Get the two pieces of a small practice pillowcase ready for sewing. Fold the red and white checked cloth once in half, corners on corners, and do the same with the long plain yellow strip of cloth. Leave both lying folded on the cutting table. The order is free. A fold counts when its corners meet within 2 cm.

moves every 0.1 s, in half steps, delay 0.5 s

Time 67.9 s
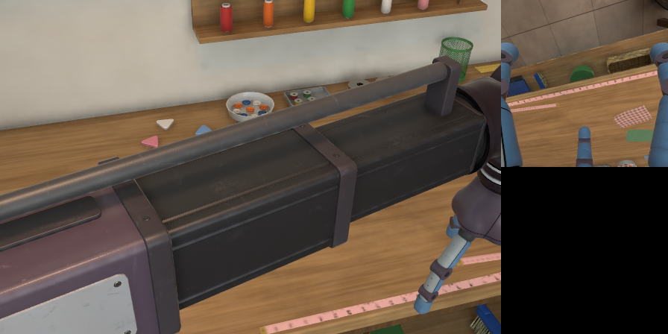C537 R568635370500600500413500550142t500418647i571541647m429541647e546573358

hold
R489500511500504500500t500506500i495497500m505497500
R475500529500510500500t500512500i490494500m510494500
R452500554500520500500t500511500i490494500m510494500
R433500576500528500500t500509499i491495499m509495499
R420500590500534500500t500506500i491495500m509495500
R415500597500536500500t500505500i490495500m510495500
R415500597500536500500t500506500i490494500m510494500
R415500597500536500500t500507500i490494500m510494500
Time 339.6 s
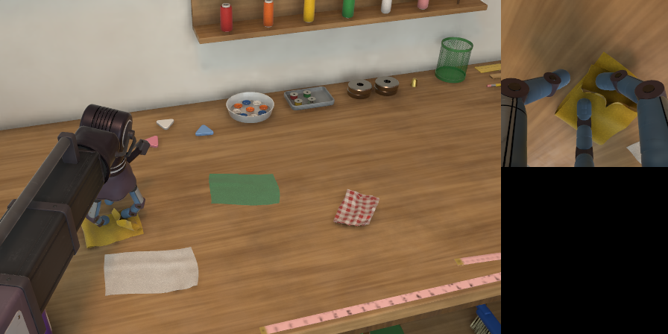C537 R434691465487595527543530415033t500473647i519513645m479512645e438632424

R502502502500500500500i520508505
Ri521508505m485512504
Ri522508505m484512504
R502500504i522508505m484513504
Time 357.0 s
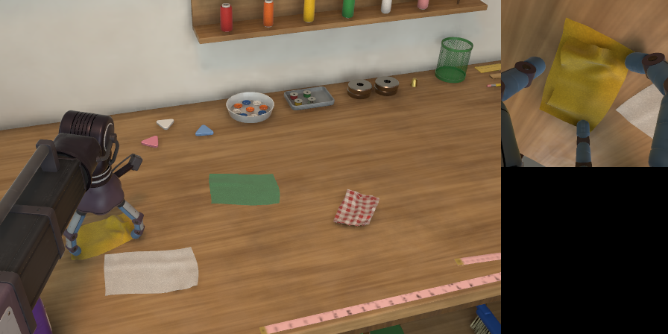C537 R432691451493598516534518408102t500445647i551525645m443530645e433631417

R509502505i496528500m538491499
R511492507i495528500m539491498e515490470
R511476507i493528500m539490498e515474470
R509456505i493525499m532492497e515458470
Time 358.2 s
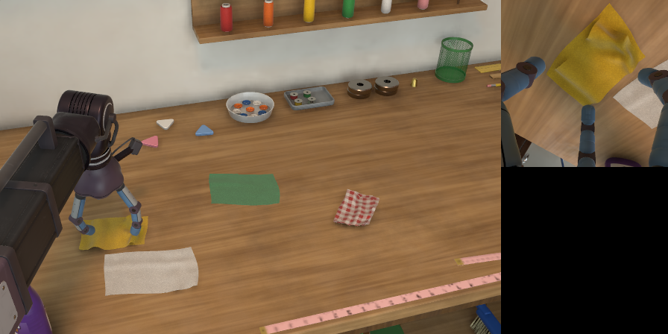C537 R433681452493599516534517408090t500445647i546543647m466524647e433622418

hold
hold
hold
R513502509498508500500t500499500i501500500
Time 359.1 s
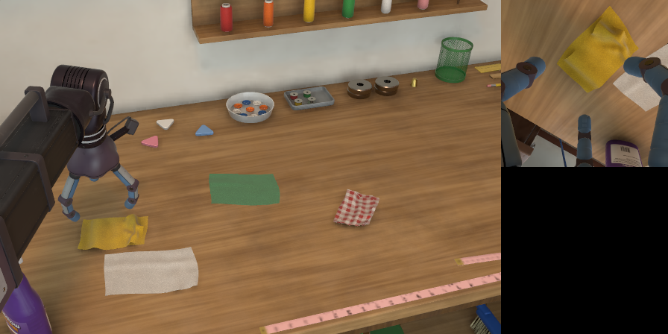C537 R432671452493599515534517408094t500445647i547527646m452528647e433611418

R524500515494516497500
hold
hold
R500498500500500500500
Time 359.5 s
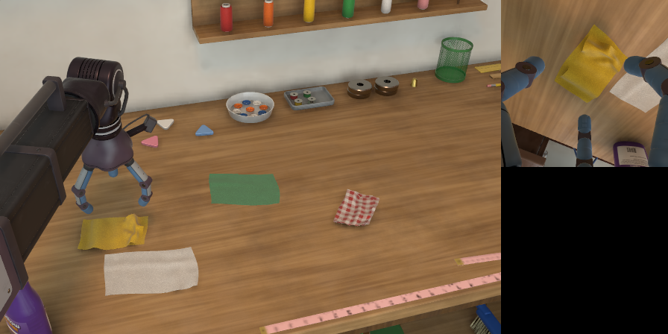C537 R440672457496599510518510402095t500444647i548527646m452528647e438611426

hold
hold
hold
R500496500
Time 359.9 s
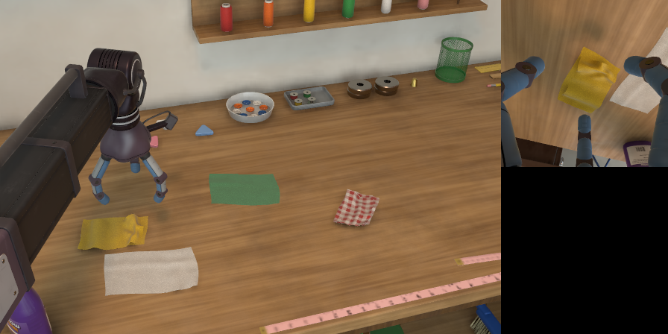C537 R446672461498600505505505400095t500444647i548527646m452528647e442611433

R500486500e502486500
R500468500e502470500
R500452500e502456498
R500438500e502448498
R500436500e502448498
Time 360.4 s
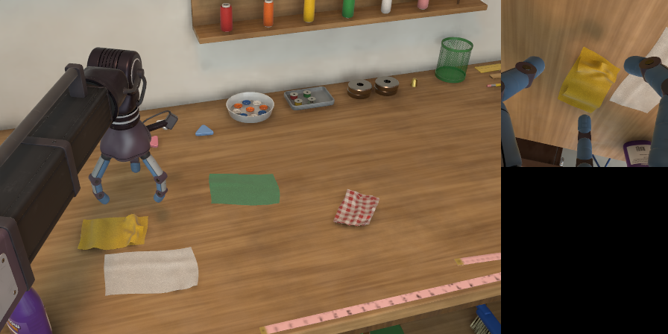C537 R446672461498600505505505400095t500444647i548527646m452528647e442611433

R500434500e502448498
R500434500e502448498
R500436500e502450498
R500438500e500450500
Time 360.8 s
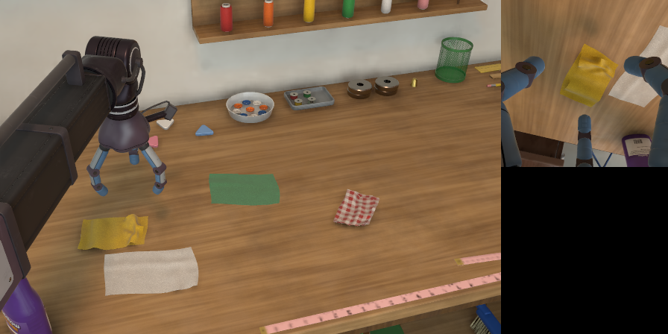C537 R446666461498600505505505400095t500444647i548527646m452528647e442606433

R500448500e500448500
R500466500e500466500
hold
hold
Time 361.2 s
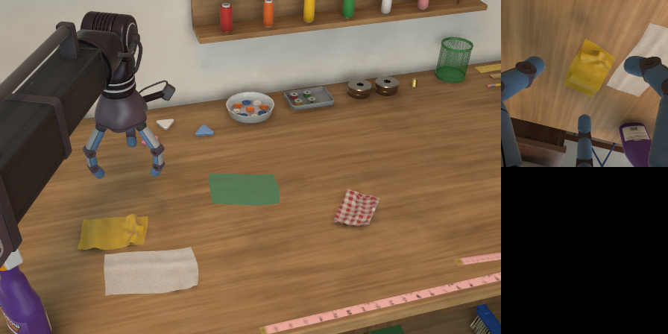C537 R446656461498600505505506400095t500444647i548527646m452528647e443596433

hold
hold
hold
hold
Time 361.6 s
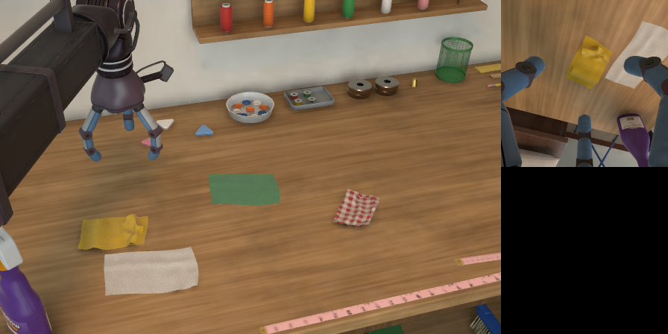C537 R446648461498600505505505400095t500444647i548527646m452528647e442586433

hold
hold
hold
hold
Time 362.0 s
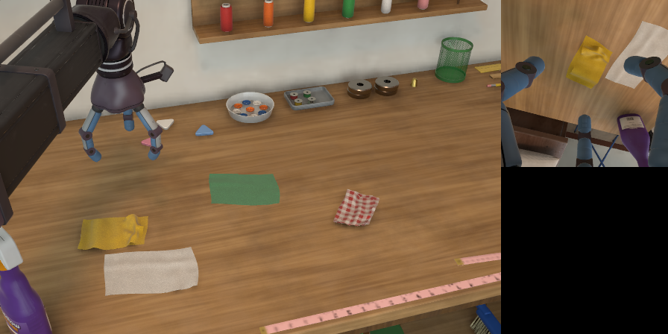C537 R446648461498600505505505400095t500444647i548527646m452528647e442586433

hold
hold
hold
hold
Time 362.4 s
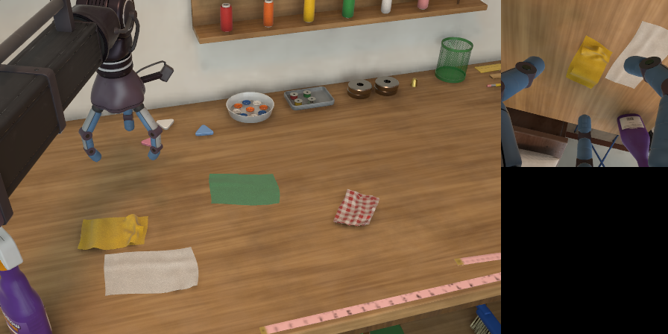C537 R446648461498600505505505400095t500444647i548527646m452528647e442586433

done
